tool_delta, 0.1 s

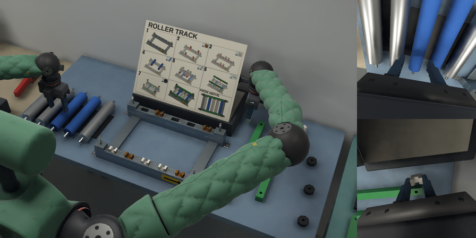R 270 1259 1339, -9 99 4, 32 -1 95, 29. L -489 1235 1357, 0 100 0, 90 0 -43, 57. Base. Camera 1322, -1 69 72, 100 1 0

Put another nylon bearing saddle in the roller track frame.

R493489486500499487471 L500500500 B500500500
